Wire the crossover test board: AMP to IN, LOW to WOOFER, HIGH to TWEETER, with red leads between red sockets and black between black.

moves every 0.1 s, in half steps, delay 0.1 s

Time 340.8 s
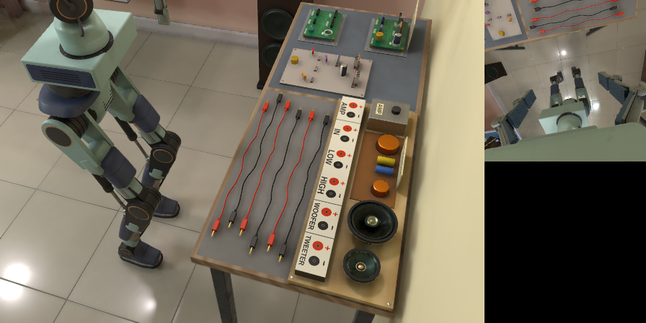C551 R455646481500600501475501403138e372568505

hold
B502498500
B508492500
B517485500
B524478500
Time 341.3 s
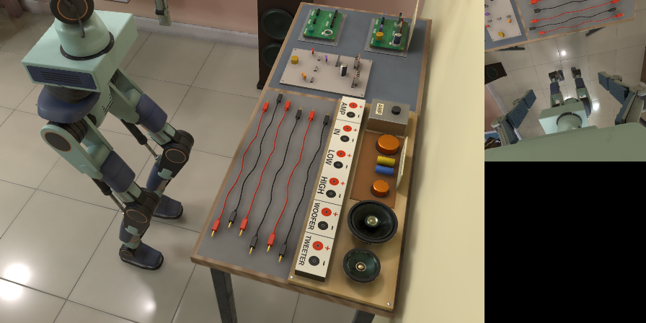C551 R457646478500600500475500403138e373568503

B530472500
B533469500
B535468500
B534469500
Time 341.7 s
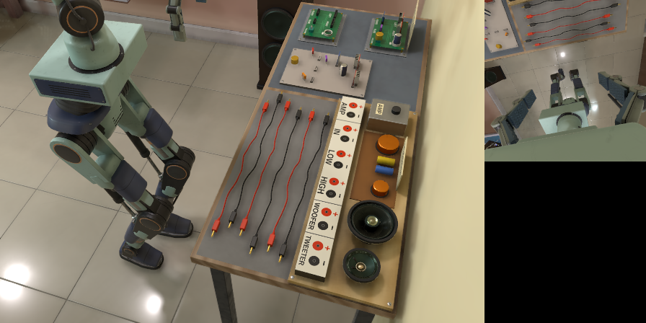C551 R467646463500600501475501403138e382568489

B530472500
B525477500
B518484500
B510491500
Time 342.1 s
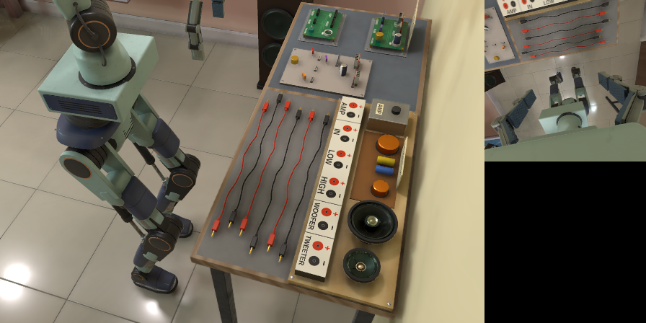C551 R476646448500600501475501403138e392568474

hold
hold
hold
hold
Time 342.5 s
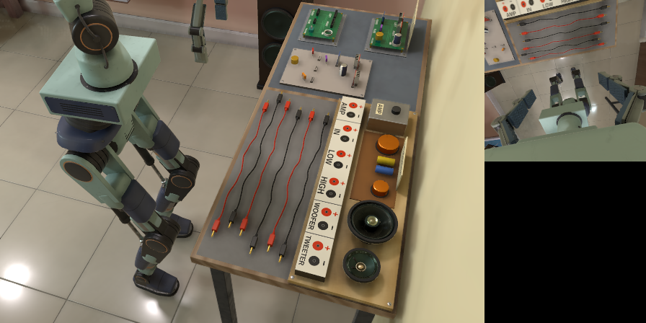C551 R477646447500600501475501403138e394568471

hold
R500502500
R500512500e500512500
R500526500e500528500
R500538500e500538500
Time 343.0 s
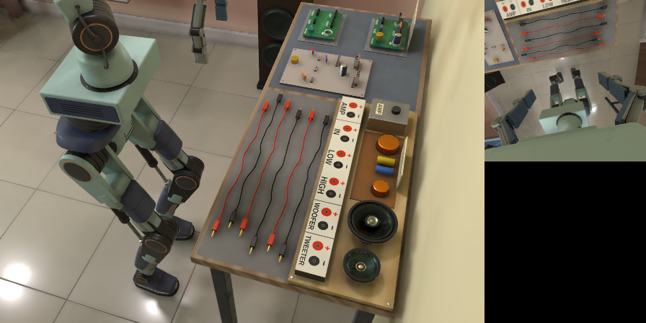C551 R477647447500600501475501403138e394569471

R500550500e500542500
R500552500e502542501
R500544500e500542500
R500542500e500542500
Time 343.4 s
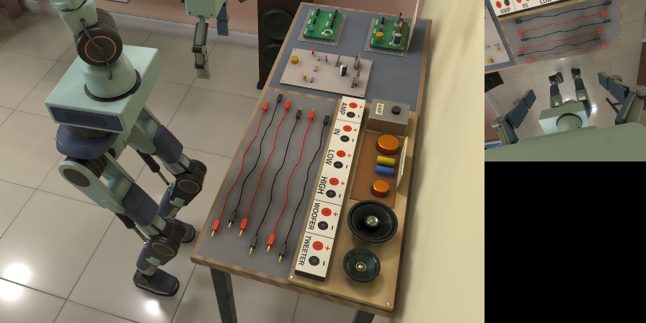C551 R477657447500600501475501403138e394578471

R500540500e500540500
R500540500e500540500
R500540500e500540500
R500536500e500540500
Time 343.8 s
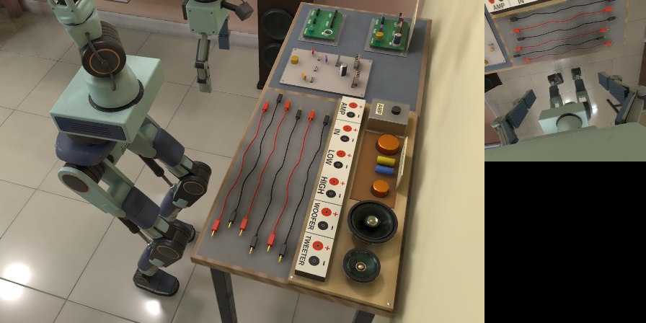C551 R477667447500600501475501403138e394587471

R500538500e500540500
R500536500e498540499
R500530500e498542499
R500514500e498526499
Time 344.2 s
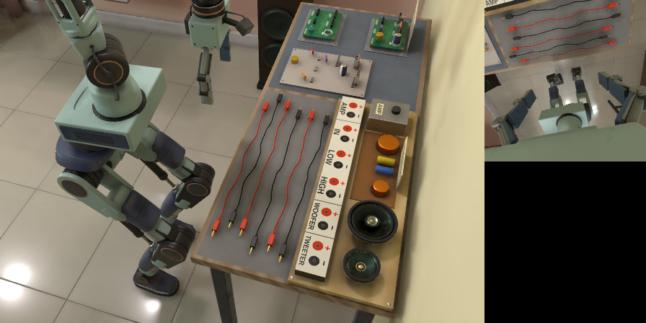C551 R477675447500600501475501403138e394596471

hold
hold
hold
hold
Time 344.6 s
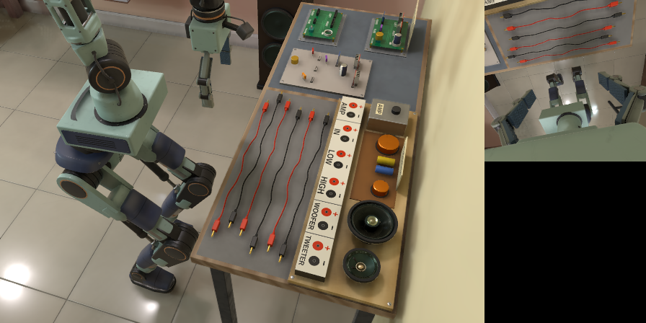C551 R477677447500600501475501403138e394599471

R507508490498494503460
R514514478496486509460
R523520470494478515460
R526524462490472517460
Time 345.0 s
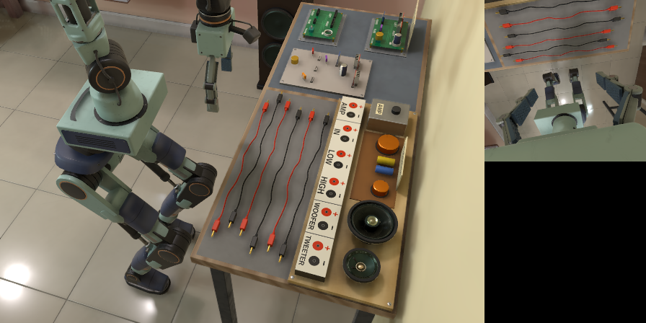C551 R479679444495600499482498402125e398598473

R529530454490468517460
R531532448490470517460
R534534445488470519460
R532534447488470519460
